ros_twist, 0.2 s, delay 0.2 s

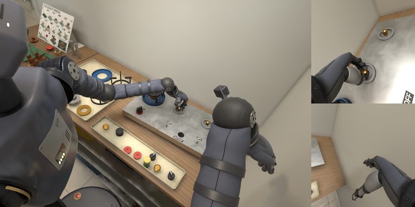R 607 -58 432, 0 0 -100, 100 0 0, 96, tips 15 -12 123, 21 106 124, 4 106 125, -13 107 122, -28 104 102. L 582 463 83, 0 0 -100, -94 -34 0, 8, tips 19 -36 124, 24 -60 126, 6 -57 125, -10 -41 57, -22 -41 52. Base. Camera 323 -286 871, 10 70 -71, 99 -6 9

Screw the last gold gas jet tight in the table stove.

right_twist: {linear: {x: 0.000, y: 0.000, z: 0.000}, angular: {x: 0.00, y: 0.00, z: 0.00}}
right_gripper: {position: 0.096}
right_thumb: {thumb_x: 0.000, thumb_y: 0.000, thumb_z: 0.000}
right_index: {index_x: 0.000, index_y: 0.000, index_z: 0.000}
right_middle: {middle_x: 0.000, middle_y: 0.000, middle_z: 0.000}
right_ring: {ring_x: 0.000, ring_y: 0.000, ring_z: 0.000}
right_little: {little_x: 0.000, little_y: 0.000, little_z: 0.000}
left_twist: {linear: {x: 0.001, y: 0.001, z: 0.003}, angular: {x: 0.00, y: -0.01, z: -1.21}}
left_gripper: {position: 0.000}
left_thumb: {thumb_x: -0.007, thumb_y: -0.002, thumb_z: -0.005}
left_index: {index_x: -0.001, index_y: 0.005, index_z: -0.004}
left_middle: {middle_x: 0.000, middle_y: -0.006, middle_z: 0.002}
left_ring: {ring_x: 0.000, ring_y: -0.010, ring_z: -0.004}
left_little: {little_x: -0.002, little_y: -0.005, little_z: -0.003}
cmd_vel: {linear: {x: 0.000, y: 0.000}, angular: {z: 0.00}}
